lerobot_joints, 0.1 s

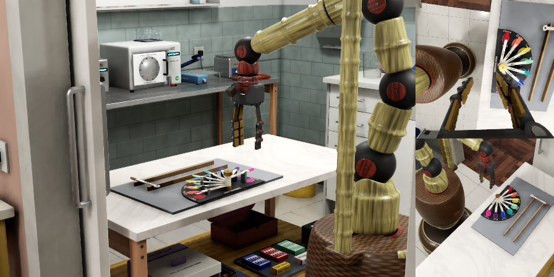R joints -21 -17 23 110 0 65 99, 393 139 180, 0 0 -100, 98 21 0, 61. Torso joints 32. Camera -992 1401 648, 76 -61 -24, -63 -78 -1
{"j1.pos": -20.9, "j2.pos": -17.4, "j3.pos": 22.6, "j4.pos": 109.8, "j5.pos": 0.0, "j6.pos": 65.1, "j7.pos": 98.8, "grip.pos": 46, "t1.pos": 32.4}

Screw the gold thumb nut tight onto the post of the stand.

{"done": true}
